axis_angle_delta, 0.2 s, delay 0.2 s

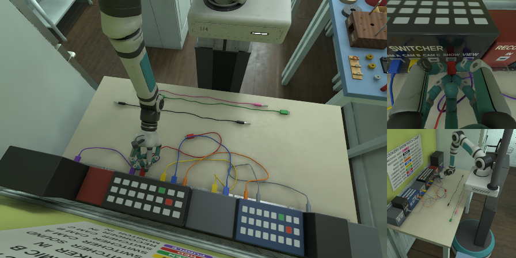R 609 -209 62, 80 -4 -60, -50 -59 -63, 22, tips 0 -28 146, 27 -9 147, 5 7 145, 12 -17 93, -7 -2 145. Base. Camera 708 60 735, -39 -15 -91, -22 97 -7

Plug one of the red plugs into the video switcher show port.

position: 0.5 -0.1 0.1; rotation: -0.46 -0.89 -0.04 0.2; gripper: 0.7; thumb: 0.0 0.0 0.0; index: 0.0 0.0 -0.1; middle: -0.7 -0.8 -0.6; ring: 0.0 0.0 0.0; little: 1.0 0.4 -0.7
base: 0.0 0.0 0.0
